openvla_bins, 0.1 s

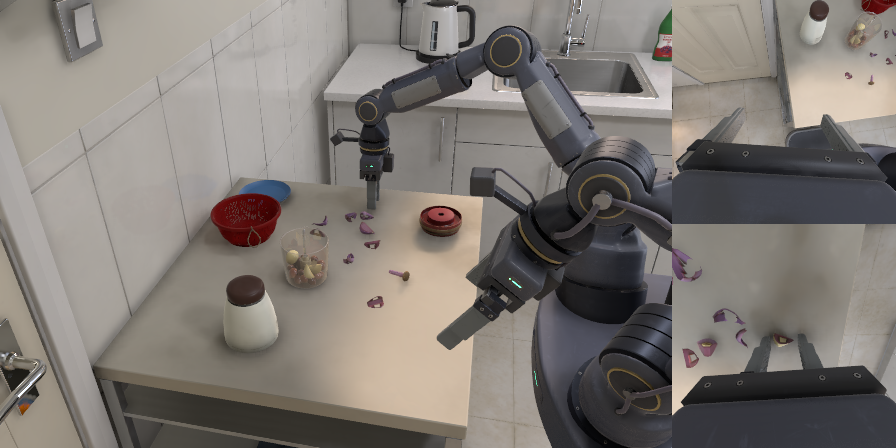R 88 -57 1430, 2 89 45, 21 -44 87, 39. L 150 93 706, -46 60 65, 43 -50 76, 110. Base. Camera 1610, -3 -85 -53

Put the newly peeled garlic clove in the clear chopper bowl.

128 128 128 128 128 128 83 128 128 128 128 128 128 255 128 128 128
